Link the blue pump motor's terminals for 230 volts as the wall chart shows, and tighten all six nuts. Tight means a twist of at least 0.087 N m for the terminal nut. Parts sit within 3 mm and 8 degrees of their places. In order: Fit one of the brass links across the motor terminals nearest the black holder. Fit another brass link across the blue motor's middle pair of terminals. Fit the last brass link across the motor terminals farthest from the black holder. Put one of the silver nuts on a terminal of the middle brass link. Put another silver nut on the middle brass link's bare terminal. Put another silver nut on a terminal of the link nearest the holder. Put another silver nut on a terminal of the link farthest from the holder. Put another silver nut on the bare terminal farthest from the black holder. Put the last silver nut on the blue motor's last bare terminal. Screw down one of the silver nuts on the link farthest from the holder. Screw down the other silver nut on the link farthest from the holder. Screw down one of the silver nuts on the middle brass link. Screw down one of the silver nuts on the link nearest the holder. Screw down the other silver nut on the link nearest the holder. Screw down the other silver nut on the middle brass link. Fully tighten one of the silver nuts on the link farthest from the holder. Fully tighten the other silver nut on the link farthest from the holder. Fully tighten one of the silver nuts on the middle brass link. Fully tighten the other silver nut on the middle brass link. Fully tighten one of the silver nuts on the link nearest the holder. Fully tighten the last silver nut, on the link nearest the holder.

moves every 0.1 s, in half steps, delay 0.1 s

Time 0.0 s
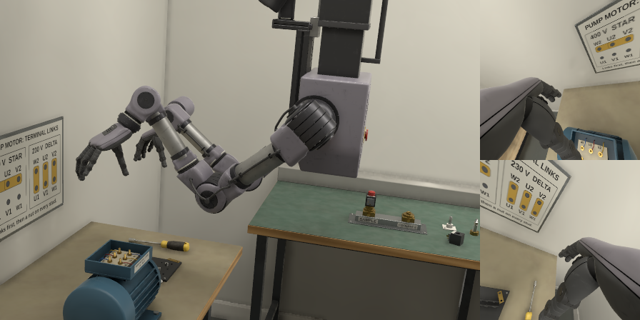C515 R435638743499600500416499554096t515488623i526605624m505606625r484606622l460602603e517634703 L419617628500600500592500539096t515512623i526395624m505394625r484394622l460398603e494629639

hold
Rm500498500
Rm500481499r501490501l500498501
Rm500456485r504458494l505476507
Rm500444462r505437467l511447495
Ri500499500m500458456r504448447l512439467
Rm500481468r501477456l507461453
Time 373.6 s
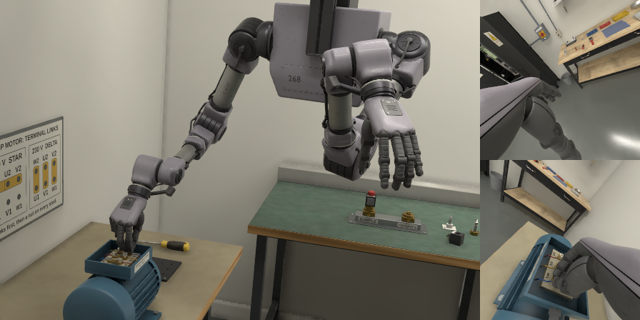C515 R438669628500600500453500412000t515539623i521555625m505555625r488542556l472539551e487601719 L568573512500600500477500597096t515512623i526395624m505394625r484394622l460398603e569585587

R501500496501594503500
R501500496501594503500
R499500497500594500500
R499500497500594500500
R499500497502596501500
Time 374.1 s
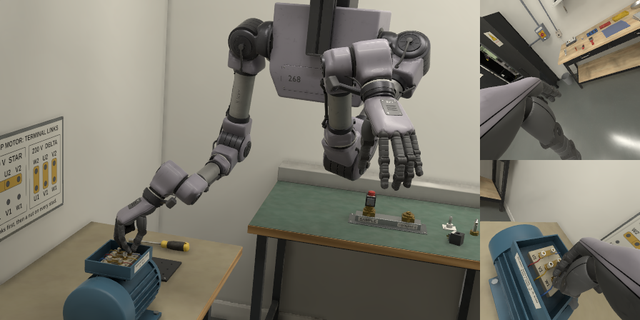C515 R438669628501600500402501479000t515539624i521554625m505554625r488542556l472539551e505611702 L568573512500600500477500597096t515512623i526395624m505394625r484394622l460398603e569585588

R497500497502596501500
R497500497502594501500
R497500497502594501500
R496500499500592500500
R496500499500586500500t502515494i499491496m500492496r500501500l500501500
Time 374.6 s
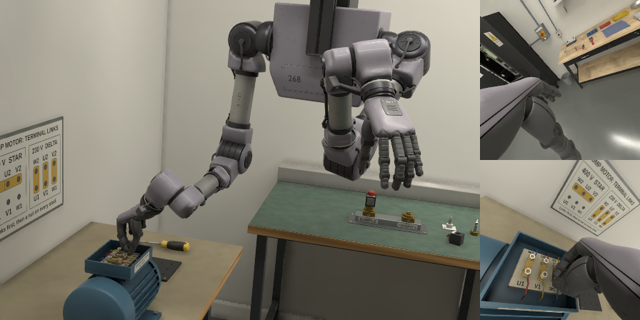C515 R438669627500600500422500562000t515539624i521554625m505554625r488542556l472539551e504613679 L568573512500600500477500597096t515512623i526395624m505394625r484394622l460398603e569585588

R497498501502572501500t501506498i500496499m500497499
R497498501502558501500t500499500i500501500m500501500r500499500l500499500
R497500501500542500500r500499500l500499500
R500500500500528500500i500501500
R500498500500514500500t501500500i500501500m500501500
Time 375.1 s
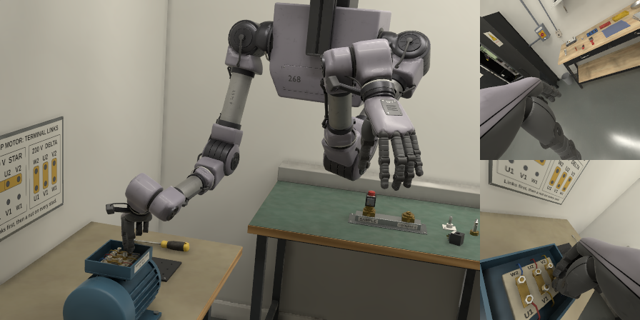C515 R437669628500600500472500596004t514536624i521555625m505556625r488542556l472539551e495611667 L568573512500600500477500597096t515512623i526395624m505394625r484394622l460398603e569585587

Rt500499500i500503500m500502500
Rt500497500i500504500m500504500
Rt500496499i500504499m500504499
Rt500498500i500502500
Ri500502500m500501500r500499504l500499504
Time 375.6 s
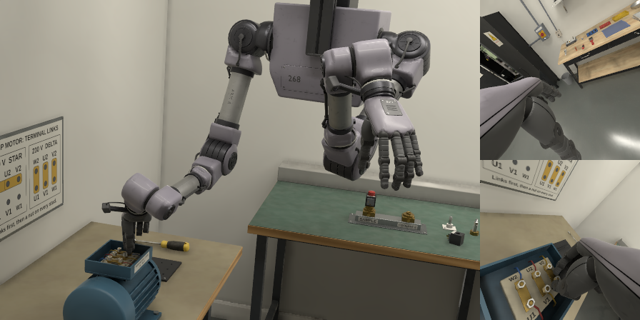C515 R437668628500600500478500597011t514534624i522559625m505559625r488541556l472539551e493611666 L567573512500600500477500597096t515512623i526395624m505394625r484394622l460398603e569585587

Rr500499506
Rr500499508l500498505
Rl500499505
Rt501500500r500500504
R502498501500496500500
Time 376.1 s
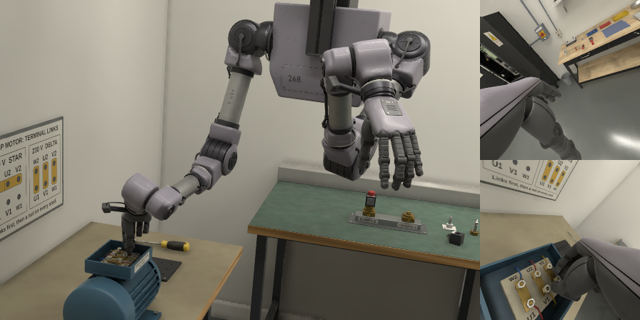C515 R437668628500600500478500597013t514533624i522561625m505560625r489540564l473537557e493611666 L568573512500600500477500597096t515512623i526395624m505394625r484394622l460398603e569585587

R502492501500490500500
R502488501500480500500r500500501l500500501
R501488498500468500500
R503494499500452500500
R503496499500438500500
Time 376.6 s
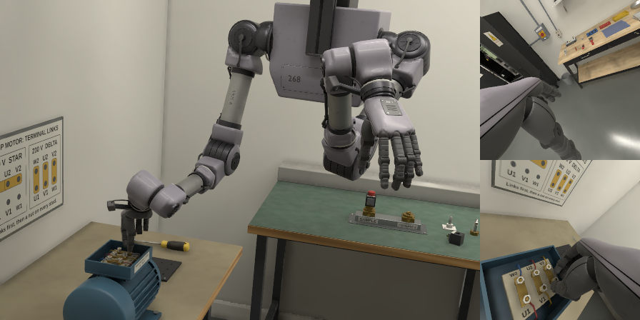C515 R437666628500600500463500593013t515533624i522561625m505560625r489540566l473537559e496611669 L567573512500600500477500597096t515512623i526395624m505394625r484394622l460398603e569585587

R504498501500422500500
R503500503500408500500
R503502503500402500500
R501500503499398502500
R499500502497398501500
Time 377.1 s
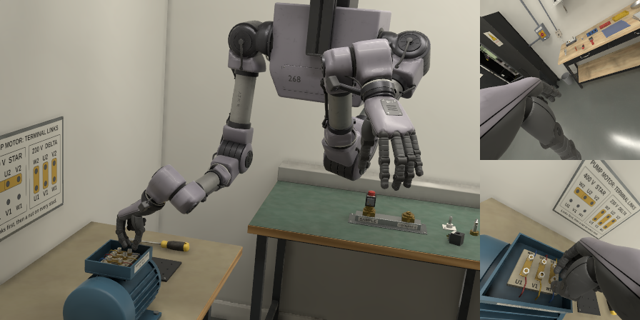C515 R438666628501600501409501543013t515533624i522561625m505560625r489540566l473537560e506613685 L568573512500600500477500597096t515512623i526395624m505394625r484394622l460398603e569585587

R501500503498398499500
R499500504498402499500
R499500502498398499500
R499500504498398499500
R497500501498398499500
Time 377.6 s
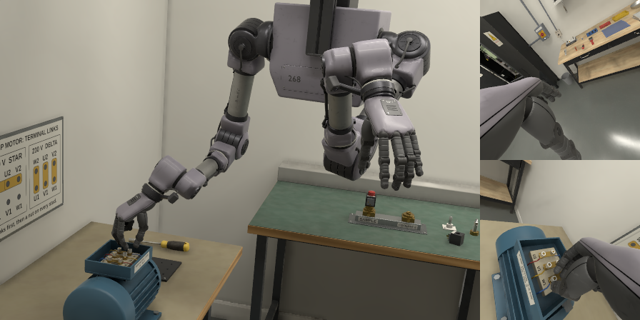C515 R438666628500600501412501452013t515533624i522561625m505560625r489540566l473537560e501608710 L568573512500600500477500597096t515512623i526395624m505394625r484394622l460398603e569585587

R497498501498400499500
R497498501497400497500
R496500501499398496500
R494498500499398497500
R496498499499398497500
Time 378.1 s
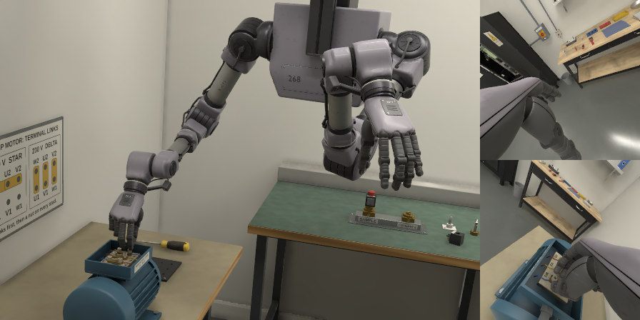C515 R438666629499600501489501401013t515533624i522561625m505560625r489540566l473537560e475595722 L567573512500600500477500597096t515512623i526395624m505394625r484394622l460398603e569585587

R498498499501398496500
R499496497501398496500
R499496496499396496500
R501498498499406496500
R501500498501418496500
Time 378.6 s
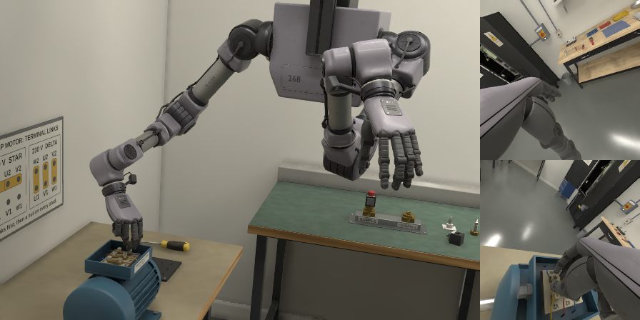C515 R437666629499600500574501433013t515533624i522561625m505560625r489540566l473537560e460593706 L567573512500600500477500597096t515512623i526395624m505394625r484394622l460398603e569585588

R501502498503436499500
R503504499503450499500
R502508501503466499500
R500510500503478499500
R500508500502488501500t500504500i500496500m500496500
